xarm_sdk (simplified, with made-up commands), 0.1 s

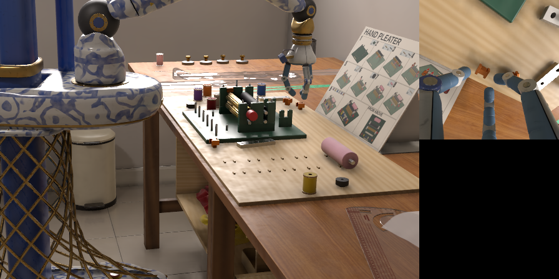R 643 191 862, 0 0 -100, -24 97 0, 34, tips 0 -42 147, 15 9 147, -15 8 146. Base. Camera 325 -1908 1338, 2 96 -29, 100 -2 2
arm.set_servo_cartesian([642.8, 190.7, 861.7, 179.9, 0.0, -166.2])
arm.set_gripper_position(206)
arm.move_thumb(0.0, -41.7, 146.6)
arm.move_index(14.8, 8.6, 146.9)
arm.move_middle(-14.5, 8.4, 146.3)
base.move(0.0, 0.0, 0.0)

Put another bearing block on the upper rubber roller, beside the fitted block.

arm.set_servo_cartesian([643.0, 190.8, 850.9, 179.9, 0.0, -166.5])
arm.set_gripper_position(208)
arm.move_thumb(0.0, -41.4, 147.3)
arm.move_index(14.2, 8.7, 146.9)
arm.move_middle(-14.6, 8.5, 146.2)
